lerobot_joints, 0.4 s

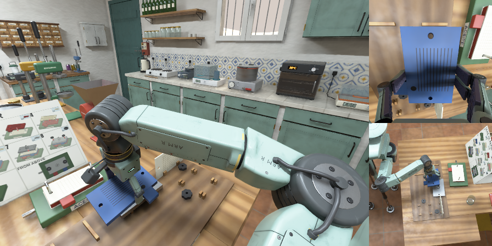R joints 91 110 -65 121 -72 90 -64, 614 -164 1000, 25 -8 -96, 95 19 23, 99. Torso joints 606. Base. Camera 227 -59 1368, 70 -57 -43, -63 -77 0
{"j1.pos": 90.7, "j2.pos": 109.9, "j3.pos": -65.1, "j4.pos": 121.2, "j5.pos": -72.4, "j6.pos": 90.5, "j7.pos": -64.0, "grip.pos": 83, "t1.pos": 606.0, "forward.pos": 0.0, "left.pos": 0.0, "turn_left.pos": 0.0}

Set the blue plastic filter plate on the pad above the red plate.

{"j1.pos": 72.5, "j2.pos": 110.4, "j3.pos": -70.1, "j4.pos": 106.9, "j5.pos": -78.0, "j6.pos": 90.3, "j7.pos": -60.9, "grip.pos": 75, "t1.pos": 605.7, "forward.pos": 0.0, "left.pos": -0.1, "turn_left.pos": 0.0}
